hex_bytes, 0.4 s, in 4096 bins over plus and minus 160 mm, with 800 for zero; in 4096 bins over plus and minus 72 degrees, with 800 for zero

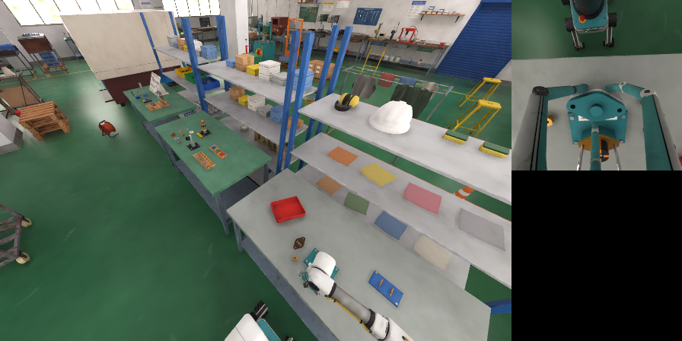R 284 1082 228, 0 100 0, -16 0 99, 52, tips 0 -25 197, 20 14 197, -43 20 200. Base. Camera 1986, 0 71 71, 100 0 0

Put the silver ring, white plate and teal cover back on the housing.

64091D4BD7FF8077E2C9E80080080080080080081780F801800800800
